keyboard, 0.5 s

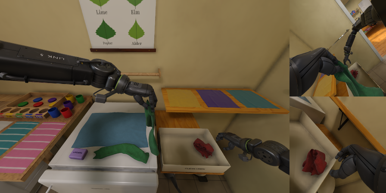R 436 532 300, -3 98 17, -18 -18 97, 36, tips 13 15 105, 18 63 105, 3 64 106, -11 64 102, -23 66 92. L 24 230 260, 42 91 -4, -90 42 8, 0, tips 14 -35 105, 19 -43 106, 3 -39 106, -10 -38 102, -23 -40 92. Base. Head 0 34. Camera 663, 0 57 82, 100 0 0

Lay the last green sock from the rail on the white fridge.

L> a13 f18 w3 e12
